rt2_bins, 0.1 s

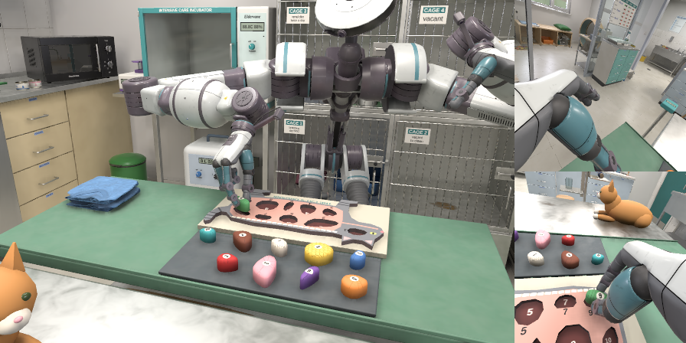R 624 -291 62, 23 23 -94, 77 -64 3, 5, tips 21 41 153, 23 78 155, 9 55 80. L 650 252 311, 61 -43 -66, -61 -79 -5, 119, tips 21 13 152, 30 -130 154, 6 -130 154. Camera 1588 -154 473, -94 -9 -33, -10 99 0

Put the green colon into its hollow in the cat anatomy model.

0 128 128 127 128 128 127 255 128 128 128 128 128 128 128 128 128 128 128 128 128 128 128 0 128 128 128 128 128 128 128 128 128
